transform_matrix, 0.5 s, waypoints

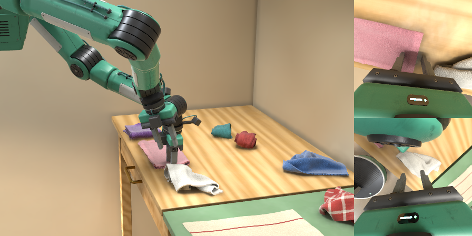R 541 -172 278, 31 -1 -95, 82 -50 27, 40. L 585 -43 160, 0 15 -99, 1 -99 -15, 46. Base. Camera 168 -1676 846, 25 92 -30, 97 -26 0
right matrix: 0.478 0.823 0.306 0.541 0.866 -0.499 -0.010 -0.172 0.145 0.270 -0.952 0.278; gripper: 0.040
left matrix: 1.000 0.008 -0.002 0.585 0.008 -0.989 0.149 -0.043 -0.001 -0.149 -0.989 0.160; gripper: 0.046
base: 0.000 0.000 0.000

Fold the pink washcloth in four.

right matrix: 0.471 0.827 0.307 0.541 0.871 -0.490 -0.015 -0.172 0.138 0.274 -0.952 0.278
left matrix: 1.000 0.008 -0.002 0.584 0.008 -0.989 0.150 -0.040 -0.001 -0.150 -0.989 0.154; gripper: 0.042
